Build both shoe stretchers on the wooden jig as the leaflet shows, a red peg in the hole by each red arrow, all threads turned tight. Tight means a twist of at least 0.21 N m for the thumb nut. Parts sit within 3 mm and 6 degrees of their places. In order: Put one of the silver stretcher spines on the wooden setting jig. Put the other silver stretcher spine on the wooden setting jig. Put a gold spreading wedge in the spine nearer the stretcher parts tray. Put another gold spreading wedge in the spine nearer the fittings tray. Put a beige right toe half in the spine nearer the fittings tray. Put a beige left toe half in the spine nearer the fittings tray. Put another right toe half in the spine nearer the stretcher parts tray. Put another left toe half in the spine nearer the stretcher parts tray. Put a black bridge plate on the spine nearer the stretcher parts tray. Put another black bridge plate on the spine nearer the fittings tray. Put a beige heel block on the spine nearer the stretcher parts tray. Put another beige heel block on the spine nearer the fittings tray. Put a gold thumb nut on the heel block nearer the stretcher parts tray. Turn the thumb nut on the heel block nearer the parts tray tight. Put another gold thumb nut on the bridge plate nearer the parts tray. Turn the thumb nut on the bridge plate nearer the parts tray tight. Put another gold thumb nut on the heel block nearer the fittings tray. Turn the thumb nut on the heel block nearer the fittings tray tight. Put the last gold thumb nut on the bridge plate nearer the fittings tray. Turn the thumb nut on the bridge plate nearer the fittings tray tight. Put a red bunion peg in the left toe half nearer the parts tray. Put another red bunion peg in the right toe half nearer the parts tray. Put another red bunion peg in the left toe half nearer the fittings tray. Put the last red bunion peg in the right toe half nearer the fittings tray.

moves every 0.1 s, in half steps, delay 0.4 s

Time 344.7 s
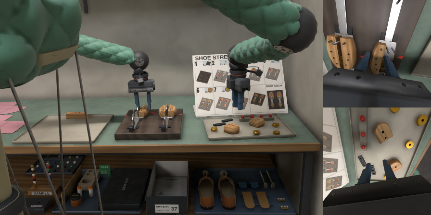C518 R571612587500600500529500404033e575522463 L472613615504600499401504516041e351514590

L392498531498444501505
L396498530498444501500
L392498531499442502503
L392498529499444502500
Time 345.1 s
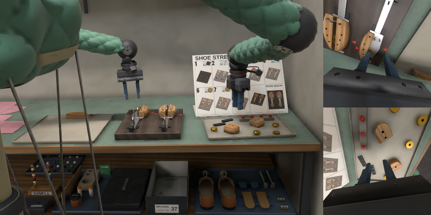C518 R571612587500600500529500404033e575523463 L455604620504600500402504483043e332509590

L391496532498444501500e437494483
L391498532498444501500e441492482
L392498531499444502500e446494480
L392504531499442502500e450498479
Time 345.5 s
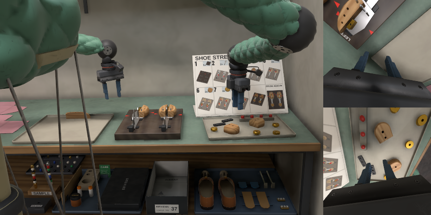C518 R571612587500600500529500404033e575523463 L432604627503600500418502443049e314509586

L396510530501446502500e456500479
L400524527501448502500
L415534523499454502500
L444542514499466502500
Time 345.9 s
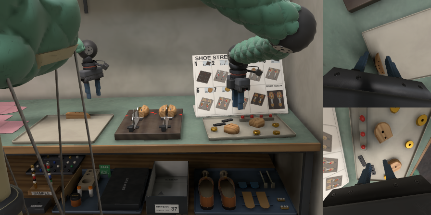C518 R571612587500600500529500404033e575523463 L409604634502600500449501414049e298506581

L475538507501480502500
L492524500
hold
hold
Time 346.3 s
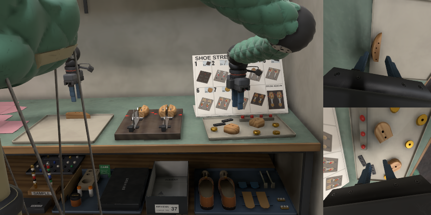C518 R571612587500600500529500404033e575523463 L388611640500600500483500401049e289507576

hold
hold
hold
L501496498
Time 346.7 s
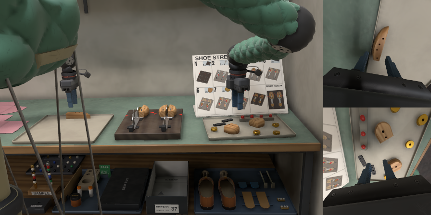C518 R571612587500600500529500404033e575523464 L387616641500600500489500401049e290509575

hold
hold
hold
L499514498
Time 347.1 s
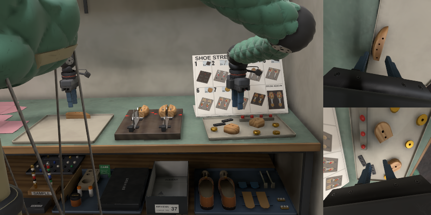C518 R571612587500600500529500404033e575523464 L387615641500600500489500401049e290509575

L502536499
L501548498
L499544498
L499534498e528520504
L499518498502500499460e525512507
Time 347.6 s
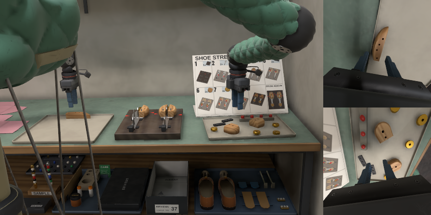C518 R571612587500600500529500404033e575523463 L387618641500600500489500401049e291511575

L499506498502500499460
L499500498500500500460
L499496498500500500466
L499494498
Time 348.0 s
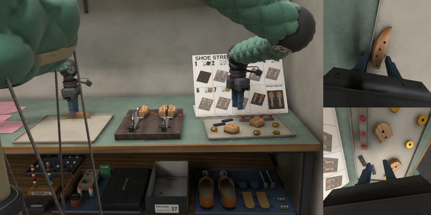C518 R571612587500600500529500404033e575523463 L387627641500600500489500401049e294514575

L499476498
L501452498500498500500
L501426498500496500500
L508410493500490500500
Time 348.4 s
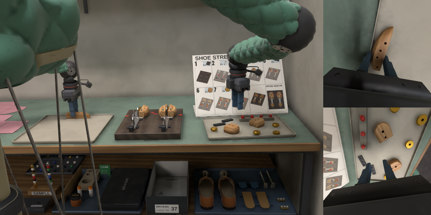C518 R571612587500600500529500404033e575523463 L387628641500600500489500401034e294514575

L535412486500474500500
L562432476498458501500e536496523
L585456469498446501500e557514525
L595474468500442500500e567526522
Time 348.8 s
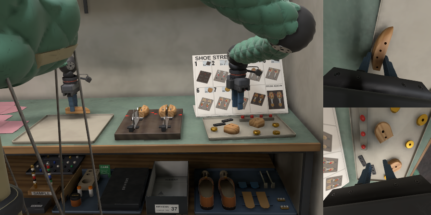C518 R571612587500600500529500404033e575523463 L387616641500600501492501400034e290509575

L596488466500442500500e575534520
L598494465500440500500e578538517
L596498464500440500500e582540516
L594496464500440500500e585540513
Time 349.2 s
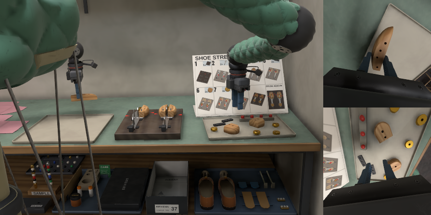C518 R571612587500600500529500404033e575523464 L402604636500600500525500403034e297509579

L596496464499440498500e586540510
L596498464502440499500
L594498466502440499500
L594498466500440500500
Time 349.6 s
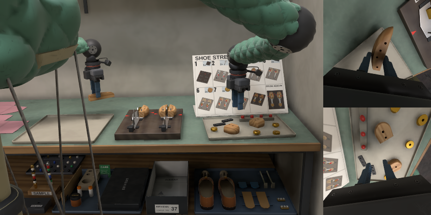C518 R571612587500600500529500404033e575523463 L423603629500600500564500424034e311517582

L590504467500444500500
L581512470502448499500e588534493
L558520477501460498500
L528522488499476498500
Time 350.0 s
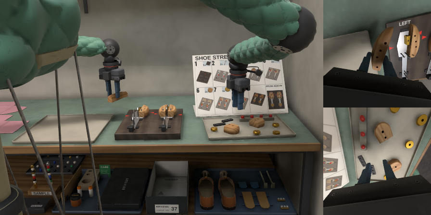C518 R571612587500600500529500404033e575523463 L444603622500600500592500460034e328525582

L510514493499490498500
hold
hold
hold
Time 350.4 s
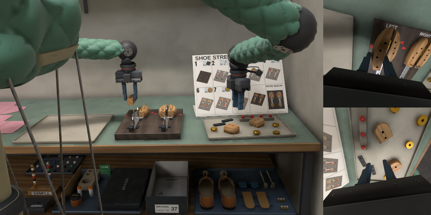C518 R571612587500600500529500404033e575522463 L460607616500600500600500493034e340531580

hold
hold
L496496501
hold
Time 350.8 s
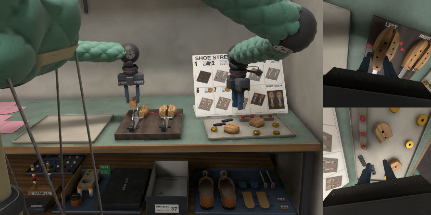C518 R571612587500600500529500404033e575522463 L461608616500600500600500496034e340532580

L496498499
hold
hold
hold
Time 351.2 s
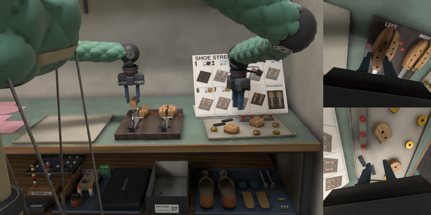C518 R571612587500600500529500404033e575523463 L461608616500600500600500496034e340532580

L496502499501498502500
L496506499503498503500
L497508497
L497506497
L498506499
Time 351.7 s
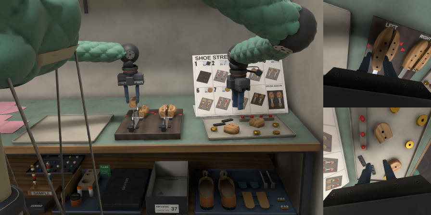C518 R571612587500600500529500404033e575523463 L460609616500600500600500496034e340532580

L498508499
L498518499
L498528499
L498528499
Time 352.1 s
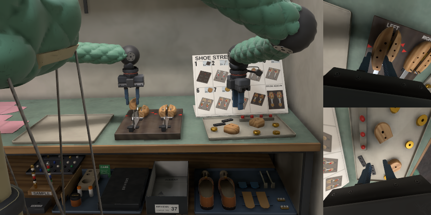C518 R571612587500600500529500404033e575523463 L460611616499600501600501497034e341532579

L498524499
L498518499
L498510499
L498502499
